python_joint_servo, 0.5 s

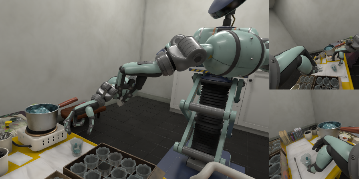R joints 25 38 -23 84 19 -46 87, 681 -365 578, 51 44 -74, 65 -76 0, 57, tips 15 11 124, 24 83 126, 6 83 125, -10 41 66. L joints 84 0 -84 44 110 -37 -26, 699 -160 763, 7 -37 -93, -52 78 -35, 0, tips 14 -37 125, 17 -54 126, 7 -45 64, -10 -42 57. Torso joints 156. Camera 1086 119 896, -83 -51 -22, -54 84 8
right.servo_j([0.439, 0.672, -0.394, 1.473, 0.333, -0.803, 1.516])
right.gripper.move(0.057)
right.move_thumb(0.015, 0.011, 0.124)
right.move_index(0.024, 0.083, 0.126)
right.move_middle(0.006, 0.083, 0.125)
right.move_ring(-0.010, 0.041, 0.066)
left.servo_j([1.475, -0.002, -1.459, 0.769, 1.923, -0.650, -0.450])
left.gripper.move(0.000)
left.move_thumb(0.014, -0.037, 0.125)
left.move_index(0.017, -0.054, 0.126)
left.move_middle(0.007, -0.045, 0.064)
left.move_ring(-0.010, -0.042, 0.057)
torso.move(0.156)

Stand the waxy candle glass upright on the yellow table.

right.servo_j([0.487, 0.572, -0.422, 1.316, 0.269, -0.721, 1.500])
right.gripper.move(0.054)
right.move_thumb(0.015, 0.013, 0.124)
right.move_index(0.024, 0.080, 0.125)
left.servo_j([1.475, -0.002, -1.460, 0.770, 1.923, -0.649, -0.449])
left.move_thumb(0.016, -0.047, 0.122)
left.move_index(0.018, -0.045, 0.123)
left.move_ring(-0.010, -0.042, 0.058)
